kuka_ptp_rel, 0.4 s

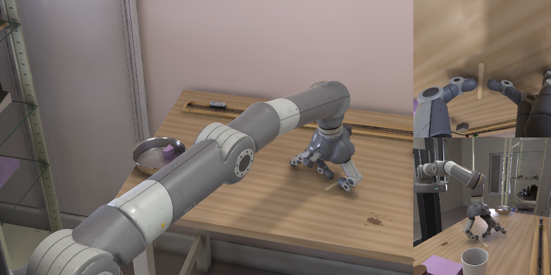R joints -21 81 1 24 -25 74 -98, 841 294 10, 20 4 -98, -18 98 0, 20, tips 0 -23 158, 30 124 157, 0 20 160, -30 125 157. Torso joints 698. Camera -107 -823 1131, 38 74 -56, 88 -48 -4

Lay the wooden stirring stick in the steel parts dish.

PTP_REL {A1 0.05, A2 0.20, A3 -0.05, A4 0.35, A5 0.12, A6 -0.61, A7 0.72}
GRIP(20.0)
